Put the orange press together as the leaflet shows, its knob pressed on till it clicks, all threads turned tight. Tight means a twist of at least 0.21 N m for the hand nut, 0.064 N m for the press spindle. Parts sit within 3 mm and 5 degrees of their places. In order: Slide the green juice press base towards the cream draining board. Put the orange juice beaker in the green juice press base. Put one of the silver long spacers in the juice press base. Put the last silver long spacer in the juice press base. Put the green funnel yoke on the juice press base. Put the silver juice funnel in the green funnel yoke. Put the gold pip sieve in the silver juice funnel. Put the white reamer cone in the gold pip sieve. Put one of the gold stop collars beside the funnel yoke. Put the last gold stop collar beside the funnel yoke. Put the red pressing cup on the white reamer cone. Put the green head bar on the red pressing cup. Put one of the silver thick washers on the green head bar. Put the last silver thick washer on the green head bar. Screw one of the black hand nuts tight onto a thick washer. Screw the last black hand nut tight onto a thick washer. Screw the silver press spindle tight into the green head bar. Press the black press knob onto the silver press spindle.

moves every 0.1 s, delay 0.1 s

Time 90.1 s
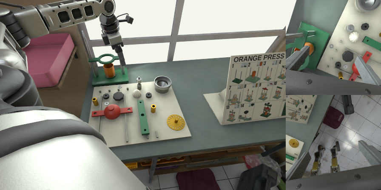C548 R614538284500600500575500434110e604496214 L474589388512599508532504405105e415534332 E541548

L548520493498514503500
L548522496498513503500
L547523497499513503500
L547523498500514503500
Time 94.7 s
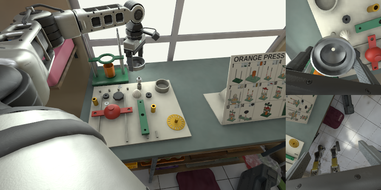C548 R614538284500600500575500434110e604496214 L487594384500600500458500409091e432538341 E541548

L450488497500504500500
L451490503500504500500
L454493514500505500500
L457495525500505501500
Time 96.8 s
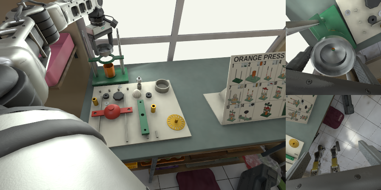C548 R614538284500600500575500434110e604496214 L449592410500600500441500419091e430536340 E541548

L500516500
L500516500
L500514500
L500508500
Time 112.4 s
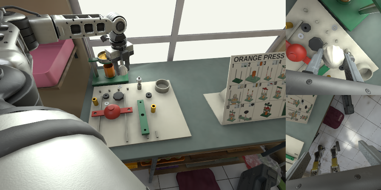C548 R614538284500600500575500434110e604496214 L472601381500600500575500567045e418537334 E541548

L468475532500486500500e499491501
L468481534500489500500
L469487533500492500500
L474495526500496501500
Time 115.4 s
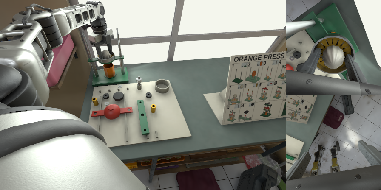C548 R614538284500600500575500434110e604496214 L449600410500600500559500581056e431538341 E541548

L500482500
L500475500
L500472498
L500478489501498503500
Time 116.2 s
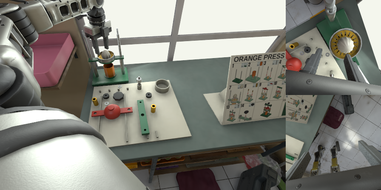C548 R614538284500600500575500434110e604496214 L448587399490599505553501585046e419533335 E541548

L499523454505491513495
L499529455505492513500
L499531458505492513500
L499533459505491512500
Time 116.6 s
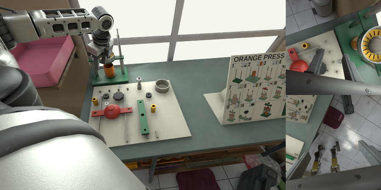C548 R614538284500600500575500434110e604496214 L448597379470595511541503591041e410533328 E541548

L498534460505491512500
L497533461505492512500
L497532464505493511500
L497526472504494508500e511507508
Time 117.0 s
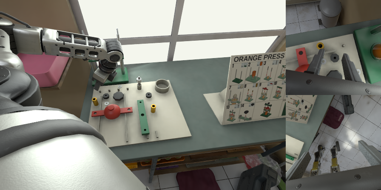C548 R614538284500600500575500434110e604496214 L446613360450585514528501596041e412537330 E541548

L498518480502495506500
L499509490501497503500
L499504496
hold
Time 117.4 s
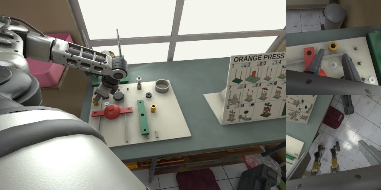C548 R614538284500600500575500434110e604496214 L445618355444582514523500597041e414539332 E541548

hold
L494508501
L488516502
L485520503
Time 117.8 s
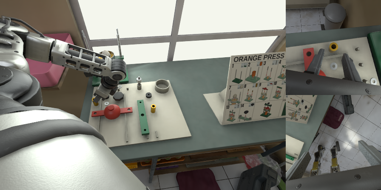C548 R614538284500600500575500434110e604496214 L443622355444582513523500597041e414539331 E541548

L485520503
L488517502
L492512502
L496506501
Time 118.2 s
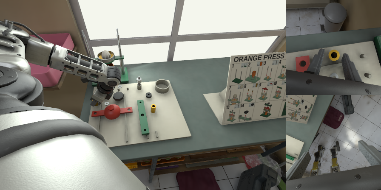C548 R614538284500600500575500434110e604496214 L438629356444582513523500597041e414540331 E541548

hold
hold
L500500500500500500460
hold
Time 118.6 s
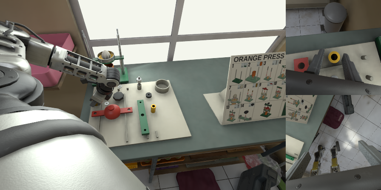C548 R614538284500600500575500434110e604496214 L437629356444582513523500597038e413541331 E541548

hold
hold
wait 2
L501492501
L502482505500501500500
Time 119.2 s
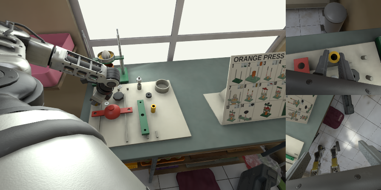C548 R614538284500600500575500434110e604496214 L438628356444582513523500597022e413540330 E541548

L505475514500503500500
L509471523500505500500
L512466530500507500500
L512462535500509500500
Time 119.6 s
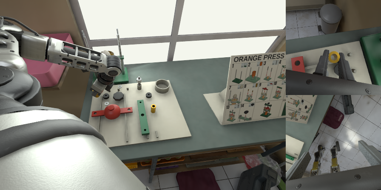C548 R614538284500600500575500434110e604496214 L441616366446582517530500595022e412538330 E541548

L510459536500512500500
L509458535500514500500
L506458535501515501500
L505457534501516501500
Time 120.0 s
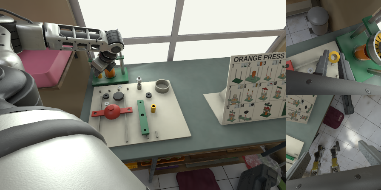C548 R614538284500600500575500434110e604496214 L445600379450582526546500589022e412536330 E541548

L505456534501517500500
L507457533500517500500
L510458533500515500500
Re500500501 L514459534501512500500e514492510
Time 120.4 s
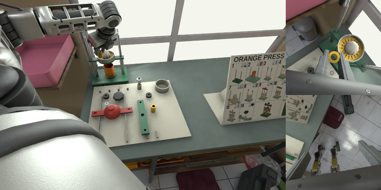C548 R614538284500600500575500434110e604496214 L448581394457582538566500575022e412533331 E541548

L517460534501509500500
L520461533500507500500
L522466531500506501500
L521469528501504501500
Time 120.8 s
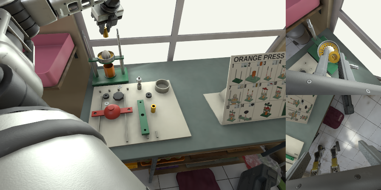C548 R614538284500600500575500434110e604496214 L455564409463583543575500566022e421530336 E541548

L517476521501502500500
L512484514
L506493507
hold
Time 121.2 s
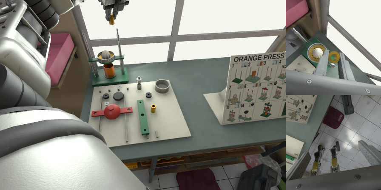C548 R614538284500600500575500434110e604496214 L462555417464582544577500564022e433526341 E541548

L500500500500501500500
hold
hold
L505502497
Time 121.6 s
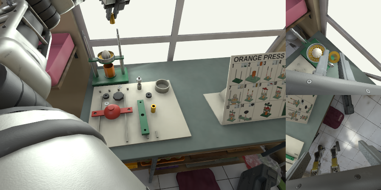C548 R614538284500600500575500434110e604496214 L462555417464582544578500563022e433526342 E541548

L509504494
L511504494
L510505495
L506508497
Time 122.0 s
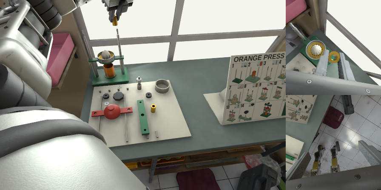C548 R614538284500600500575500434110e604496214 L466556415464582545578500563022e434527342 E541548

L502512498
L500513499
L499513500
L500513500
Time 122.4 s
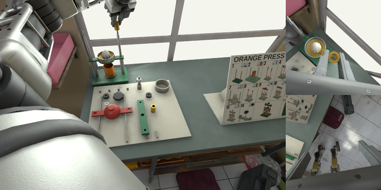C548 R614538284500600500575500434110e604496214 L467561414464582544578500563022e434528342 E541548

L500513500
L500513500
L500515500
L500521500
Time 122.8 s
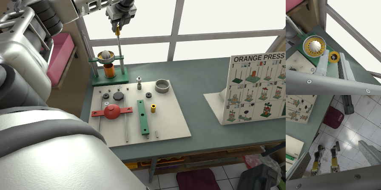C548 R614538284500600500575500434110e604496214 L467567414464582544578500563022e433530342 E541548

L500528500e497505499
L500538500
L500544500
L500542500
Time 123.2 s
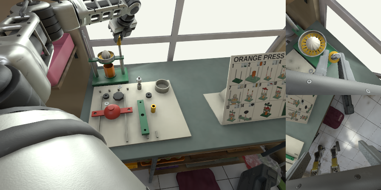C548 R614538284500600500575500434110e604496214 L467582414464582544578500563022e433533342 E541548

L500535500
L500525500
L500517500
L500509499
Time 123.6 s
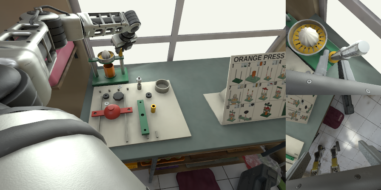C548 R614538284500600500575500434110e604496214 L467596414464582544578500563022e434538342 E541548

hold
hold
L500500500500500500517
hold
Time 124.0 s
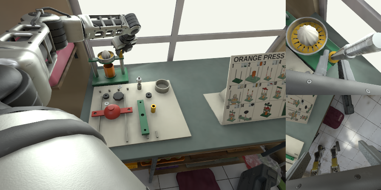C548 R614538284500600500575500434110e604496214 L467597414464582545578500563023e434539342 E541548

hold
hold
L504502495
L512504485
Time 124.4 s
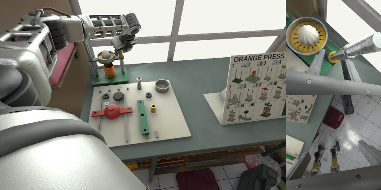C548 R614538284500600500575500434110e604496214 L467597414464582545578500563039e434539342 E541548

L519507474501503500500
L523510465502508501500
L524512459502512501500e489500496
L524512457502515501500e489499496
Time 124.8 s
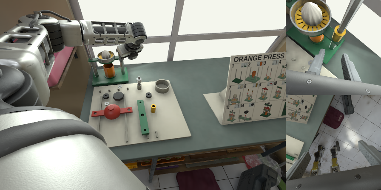C548 R614538284500600500575500434110e604496214 L475601401467581549583499556039e432540341 E541548

L525512457503516500500
L524512456503516500500
L524513456503517501500
L525513456503517501500
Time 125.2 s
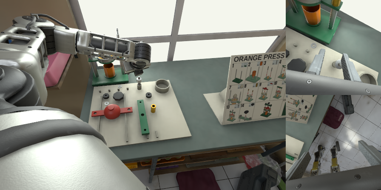C548 R614538284500600500575500434110e604496214 L486606382480578559594498535039e429541339 E541548

L525513456503517501500
L524514455503517501500
L523515455503517501500
L523515455503517501500e518514503
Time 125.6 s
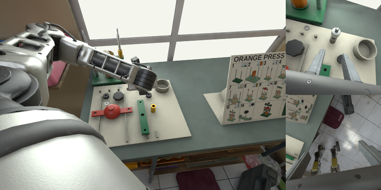C548 R614538284500600500575500434110e604496214 L497611362495574567600498509039e432545340 E541548

L522514456503517501500e521514503
L521513457503516501500e522516502
L517511464502513500500
L512508474501510500500
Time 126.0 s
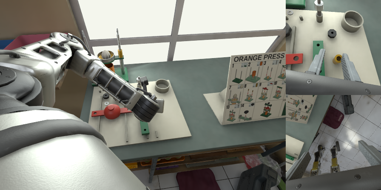C548 R614538284500600500575500434110e604496214 L506617343511571569599499484039e441552341 E541548

L507505485501506500500
hold
L500501499
L500500500
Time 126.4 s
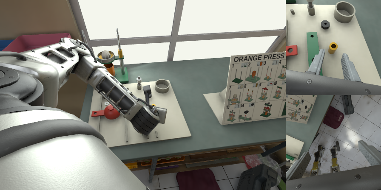C548 R614538284500600500575500434110e604496214 L508619338517570569597499477039e445556340 E541548

hold
L501504504
L502511511
L502516516500500501500
L503518517
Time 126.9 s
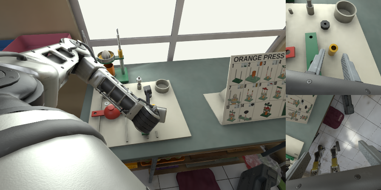C548 R614538284500600500575500434110e604496214 L509622341516570569597500477039e444556340 E541548

L504516515
L503512512
L502507508
hold
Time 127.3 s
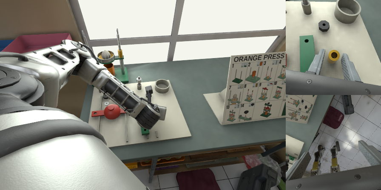C548 R614538284500600500575500434110e604496214 L510629347516571569597500477039e445557340 E541548

hold
L500500500500500500462
L500500500
hold
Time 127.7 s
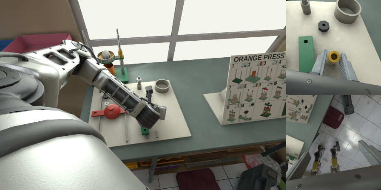C548 R614538284500600500575500434110e604496214 L510629347516571569597500477021e445557340 E541548

hold
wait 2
L499490501
L496480503500499500500
L487473512500494500500
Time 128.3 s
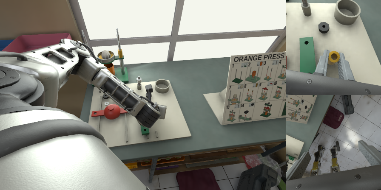C548 R614538284500600500575500434110e604496214 L510626348516571569597500477021e444557340 E541548

L478471520500489500500
L471469526500487500500
L467468529500486500500
L467467529500486500500
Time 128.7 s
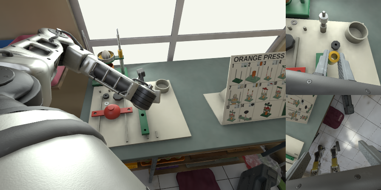C548 R614538284500600500575500434110e604496214 L500613357505571570600500493021e435549340 E541548

L468465529500486500500
L468464528501487500500
L469464527501488500500
L470463527500489500500
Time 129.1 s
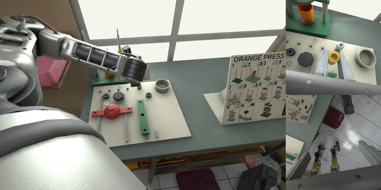C548 R614538284500600500575500434110e604496214 L486598369491571570599500513021e423540337 E541548

L470462527500490500500
L470462526500490500500
L469462526500490500500
L469463526501490501500
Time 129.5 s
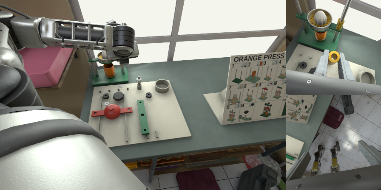C548 R614538284500600500575500434110e604496214 L471580382479571567595500530021e412533330 E541548

L468464526501489501500
L466467526500487500500
L463469526500486500500
L460473527501486500500
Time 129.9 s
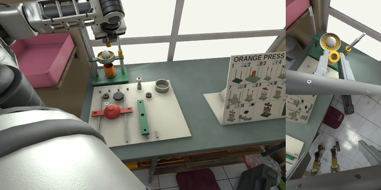C548 R614538284500600500575500434110e604496214 L458566392468571563589500545021e410532329 E541548

L458476527501485500500
L456480525500483501500
L456485524500482501500
L459489522501483500500
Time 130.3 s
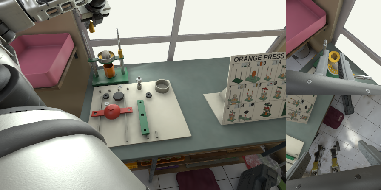C548 R614538284500600500575500434110e604496214 L439557404454571553576500566021e410531329 E541548

Re500500501 L463494519501485500500e507496505
L472497514501488501500
L482498509501492501500
L492500504
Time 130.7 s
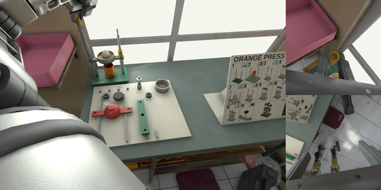C548 R614538284500600500575500434110e604496214 L424554411444571542560500580021e413530331 E541548

hold
L501500500500500500500
hold
hold
L505502496
